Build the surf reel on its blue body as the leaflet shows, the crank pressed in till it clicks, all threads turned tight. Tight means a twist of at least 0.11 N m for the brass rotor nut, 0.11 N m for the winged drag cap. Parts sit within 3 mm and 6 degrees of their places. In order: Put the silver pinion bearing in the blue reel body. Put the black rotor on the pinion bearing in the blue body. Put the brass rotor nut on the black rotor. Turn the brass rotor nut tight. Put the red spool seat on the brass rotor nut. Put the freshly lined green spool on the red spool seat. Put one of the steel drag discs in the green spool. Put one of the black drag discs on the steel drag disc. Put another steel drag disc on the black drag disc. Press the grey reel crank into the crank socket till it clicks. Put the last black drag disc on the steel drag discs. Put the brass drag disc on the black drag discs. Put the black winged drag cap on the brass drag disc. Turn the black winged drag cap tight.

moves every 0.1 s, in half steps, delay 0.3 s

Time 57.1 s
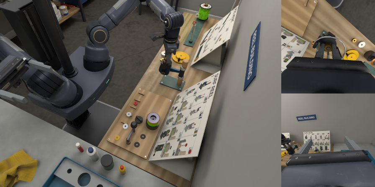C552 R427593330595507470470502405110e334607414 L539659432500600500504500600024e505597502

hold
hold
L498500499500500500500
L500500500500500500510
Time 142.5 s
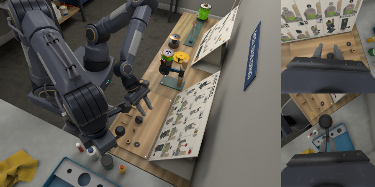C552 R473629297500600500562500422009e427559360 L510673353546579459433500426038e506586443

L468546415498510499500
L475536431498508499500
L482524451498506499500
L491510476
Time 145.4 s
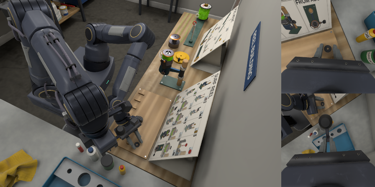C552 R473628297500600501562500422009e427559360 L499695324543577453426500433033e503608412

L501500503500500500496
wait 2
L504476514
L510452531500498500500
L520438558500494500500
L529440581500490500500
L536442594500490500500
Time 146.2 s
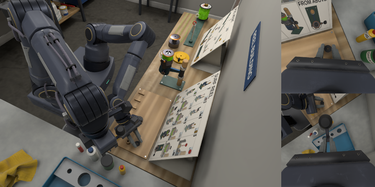C552 R473629297500600501562500422009e427559360 L500692326543577453426500433025e503607413

L537442600500490500500
L535444596500490500500
L537442597500488500500
L535444596502490501500e490452598
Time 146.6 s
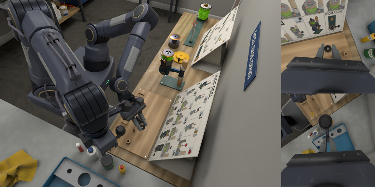C552 R473628297500600501562500422009e427559360 L506680342545577455430500429025e506595428

L535444596502490501500e482454600
L537442597500490500500
L535442596500490500500
L535444596500490500500
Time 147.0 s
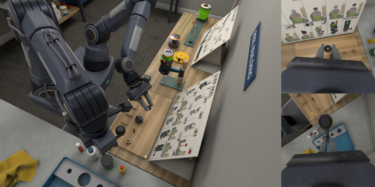C552 R473628297500600501562500422009e427559360 L514668362548577459435500424025e505584448

L535442596501490498500
L537442597501488498500
L534444593500490500500
L536444594500490500500
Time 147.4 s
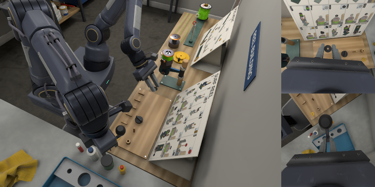C552 R473628297500600501562500422009e427559360 L520658380551577462440499420025e496573470

L536446594500490500500
L536450599500488500500
L536460599502490501500
L536472602502490501500
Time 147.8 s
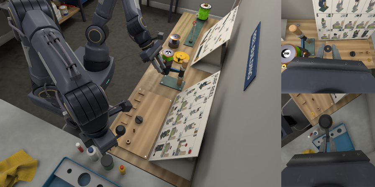C552 R473628297500600501562500422009e427559360 L529645402554577466447500415025e477565486

L535488596500492500500
L526506575500492500500
L514516547501494498500
L504514521
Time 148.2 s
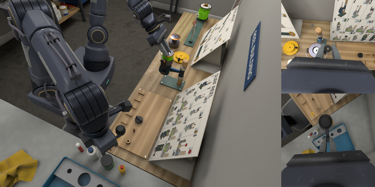C552 R473628297500600500562500422009e427559360 L537638423556577471454500411025e456559490

hold
hold
hold
hold
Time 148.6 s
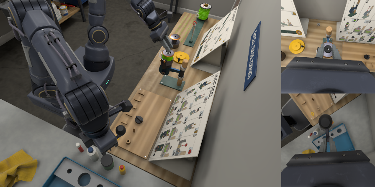C552 R473628297500600500562500422009e427559360 L541640431558577473457500410025e451558489

hold
L497498498
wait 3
L499500502
L499502502
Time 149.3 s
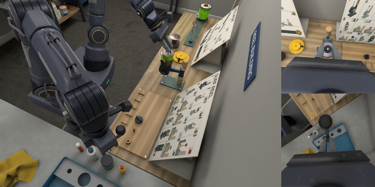C552 R473628297500600500562500422009e427559360 L540640431558577473457500410025e451558489

L499506502
L497508501
L497510501
L497510501
L497510501
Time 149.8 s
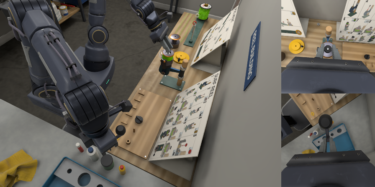C552 R473628297500600500562500422009e427559360 L540641431558577473457500410025e452558489

hold
hold
hold
L499498502500500500510
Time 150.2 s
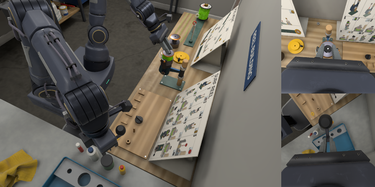C552 R473628297500600500562500422009e427559360 L540643431558577473457500410025e454559490

hold
hold
hold
hold
hold
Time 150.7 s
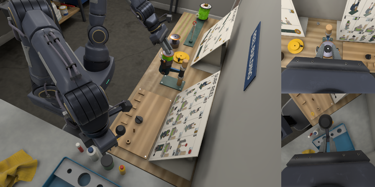C552 R473628297500600500562500422009e427559360 L540643431558577473457500410025e454559490

L480484495500502500503
L461472484500504500500
L445476455500508500500
L441494427500512500500
L441518411501514503500
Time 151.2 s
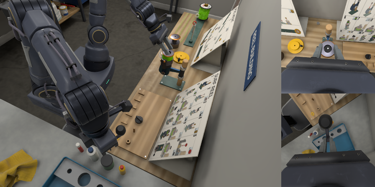C552 R473628297500600500562500422009e427559360 L539643431557577472456500410038e452558489

L442530409501514503500
L443540410500516500500e619530510
L444544413498516499500
L446548414497514501500
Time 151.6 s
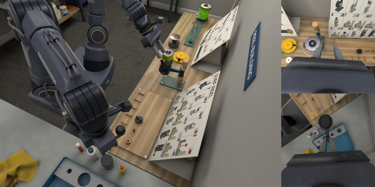C552 R473628297500600500562500422009e427559360 L528641417555578469450501414038e452558489

L445550411500514500500
L445550411500514500500
L446548414500514500500
L445548415500514500500e577548401
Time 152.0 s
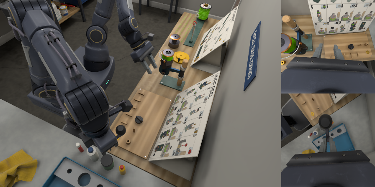C552 R473628298500600500562500422009e427559360 L516650399551578463441500420038e478565488

L443548414499514502500e565552394
L445550415499516502500e550552393
L445550415500516500500e536550389
L445550415500514500500e522550390
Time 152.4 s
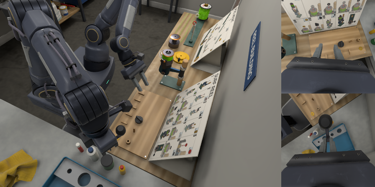C552 R473628297500600500562500422009e427559360 L506660382547578459434501425038e498575468

L441548413500514500500e511552393
L443548414500516500500
L447548416499516502500
L447548416499514502500
